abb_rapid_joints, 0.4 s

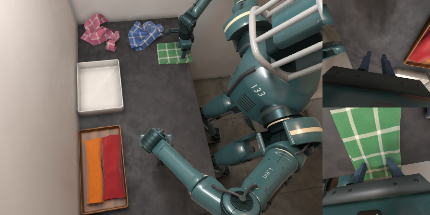R joints 51 103 -90 134 68 -57 37, 221 -397 16, 0 1 -100, 1 -100 -1, 60. L joints 114 33 -126 102 -54 59 132, 424 104 143, -16 -26 -95, 98 -16 -12, 30. Torso joints 325. Camera 511 372 1063, -12 -40 -91, -99 15 6
T_ROB_R: MoveAbsJ [50.9,102.7,-89.6,133.6,68.2,-57.4,36.6], vmax, fine, tool0;
T_ROB_R: g_MoveTo 59.7;
T_ROB_L: MoveAbsJ [114.5,32.8,-125.9,102.0,-54.4,58.6,132.2], vmax, fine, tool0;
T_ROB_L: g_MoveTo 29.8;
Set_torso [325.2];

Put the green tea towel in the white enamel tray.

T_ROB_R: MoveAbsJ [34.4,103.3,-75.5,133.6,68.7,-53.8,38.3], vmax, fine, tool0;
T_ROB_L: MoveAbsJ [114.6,32.7,-125.8,102.0,-54.3,58.8,132.2], vmax, fine, tool0;
Set_torso [324.0];
